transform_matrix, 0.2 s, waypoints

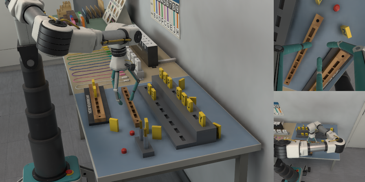R 362 -317 100, 2 3 -100, -100 8 -2, 46, tips 0 -30 200, 25 15 199, -25 15 199. Base. Camera 102 -1774 813, 19 89 -42, 97 -24 -6
matrix: -0.077 -0.997 0.022 0.362 -0.996 0.078 0.035 -0.317 -0.036 -0.019 -0.999 0.100; gripper: 0.046; thumb: 0.000 -0.030 0.200; index: 0.025 0.015 0.199; middle: -0.025 0.015 0.199
base: 0.000 0.000 0.000

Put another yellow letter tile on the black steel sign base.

matrix: -0.095 -0.995 0.009 0.394 -0.995 0.095 0.011 -0.390 -0.012 -0.008 -1.000 0.095; gripper: 0.047; middle: -0.025 0.014 0.199
